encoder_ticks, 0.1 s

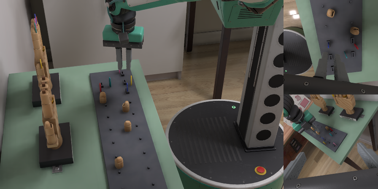R joints 89 44 -74 134 -104 50 -125, 457 8 261, 31 77 -55, 75 -56 -36, 110. L joints -43 129 33 123 105 -63 -48, 474 303 102, 0 1 -100, 98 -22 0, 14. Torso joints 548. Base. Camera 515 1314 787, -7 -78 -62, -100 9 0
3064,2552,1205,3567,862,2613,621,110,1561,3513,2428,3449,3246,1334,1498,14,548,0,0,2048

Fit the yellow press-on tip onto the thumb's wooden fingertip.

3064,2552,1205,3568,862,2613,621,110,1522,3549,2431,3485,3210,1386,1564,14,548,0,0,2048
